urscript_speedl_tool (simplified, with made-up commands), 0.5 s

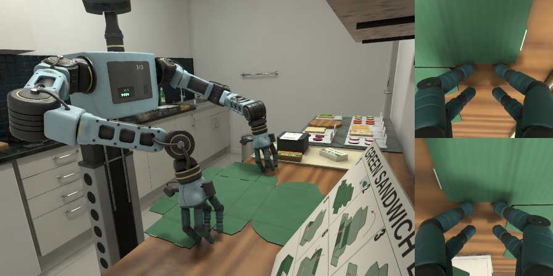R -19 366 522, 25 96 -15, 51 0 86, 23, tips 19 -20 131, 19 20 131, -19 20 131, -19 -20 131. L 217 367 920, 22 97 -14, 51 0 86, 25, tips 19 21 131, 19 -20 131, -19 -20 131, -19 20 131. Base. Camera 1247, -2 25 97, 100 6 0

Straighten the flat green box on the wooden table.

right: speedl(in_tool([-0.007, -0.001, -0.012, 0.01, 0.01, 0.01]), a=5)
right: rq_move(180)
right: set_thumb([0.001, -0.014, -0.001])
right: set_index([0.000, 0.011, -0.001])
right: set_middle([0.000, 0.012, 0.000])
right: set_ring([0.000, -0.011, -0.001])
left: speedl(in_tool([-0.008, 0.000, -0.013, 0.00, 0.00, 0.00]), a=5)
left: rq_move(179)
left: set_thumb([-0.001, 0.011, -0.001])
left: set_index([0.000, -0.014, 0.000])
left: set_middle([0.000, -0.011, 0.000])
left: set_ring([0.000, 0.011, 0.000])
set_base([0.000, 0.000, 0.000])
